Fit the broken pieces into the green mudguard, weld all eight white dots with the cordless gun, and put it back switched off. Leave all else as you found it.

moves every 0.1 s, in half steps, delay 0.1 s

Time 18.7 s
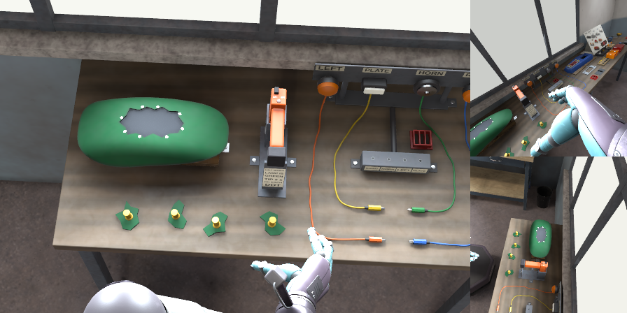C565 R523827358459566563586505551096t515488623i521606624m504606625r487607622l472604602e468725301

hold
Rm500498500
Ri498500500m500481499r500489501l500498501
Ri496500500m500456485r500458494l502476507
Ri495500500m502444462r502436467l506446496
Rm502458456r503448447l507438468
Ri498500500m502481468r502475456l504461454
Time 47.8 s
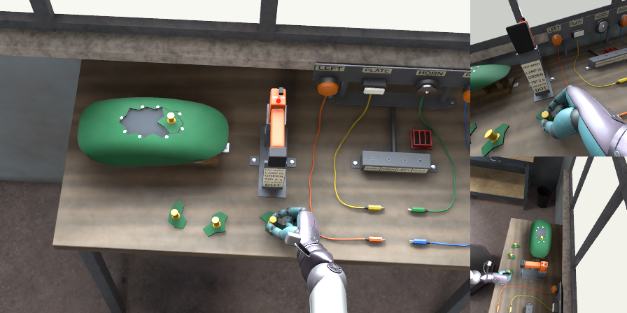C565 R524905401433566534548504588002t515534624i516560625m506544573r490540565l479539558e539814292

R500454498t501502500
R498454499
R498462499
R498474499
hold
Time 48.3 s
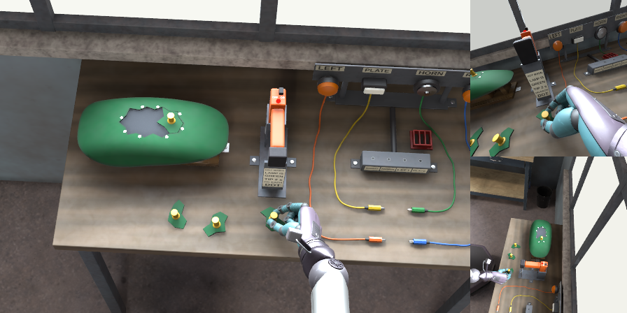C565 R524898401433566534548504587002t515535625i516560625m506544573r490540564l479539558e539807291

hold
hold
hold
R489486505500508500500
R476470514502516500500
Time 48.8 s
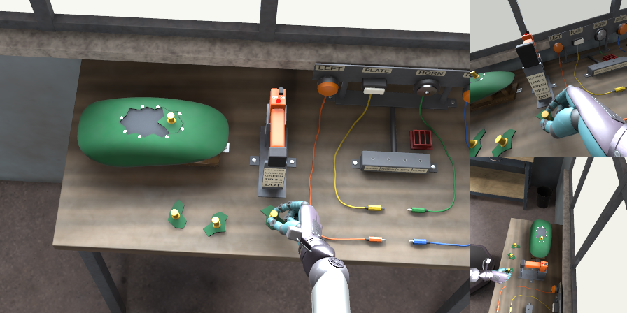C565 R523896401434566535550504587002t515535625i516560625m506544573r490540564l479539558e539807291

R455440529502532500500
R435416540501546498500
R416398552500558498500
R404392557499568496500e500558498
R396394563499574496500e502542561
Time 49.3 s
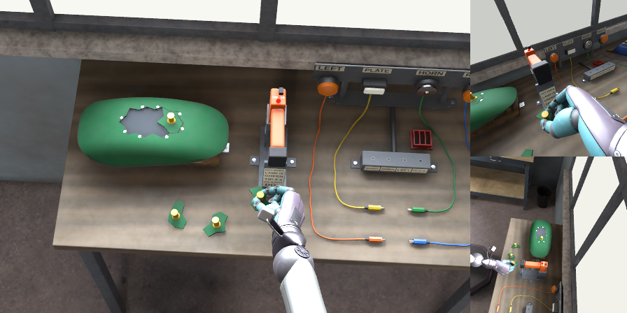C565 R512882410447566553572503569002t515535625i516560625m506544573r490540564l479539558e539810285

R393402568499580496500e497512636
R388412575501584496500
R381420581503588495500
R374434585503592493500e412494785
R368446588501594494500
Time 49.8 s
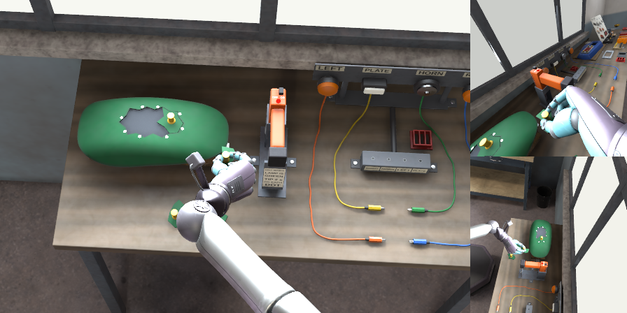C565 R491864427488568573599501515002t515535625i516560625m506544573r490540564l479539558e534813320

R363460591499596494500t499501500
R357476593497598495500
R362496587497594495500e269516708
R373512579497586497500t500502499e265502663
R387522571497576497500e264488625
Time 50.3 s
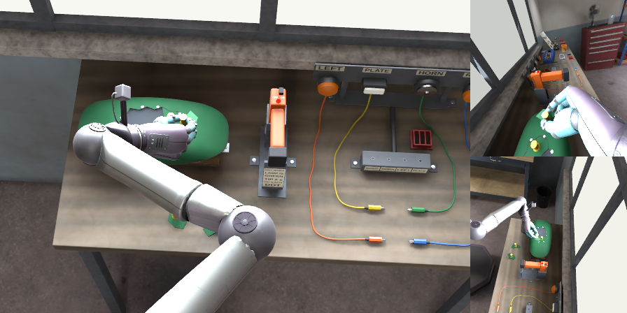C565 R467862445534569564589498455002t514535625i516560625m506544573r490540564l479539558e497815367

R406530563498566499500t501502499e278496588
R419538556498556499500e290512559
R435544546500546500500e313528533
R456548531500534500500e351538514
R475546518e397540506
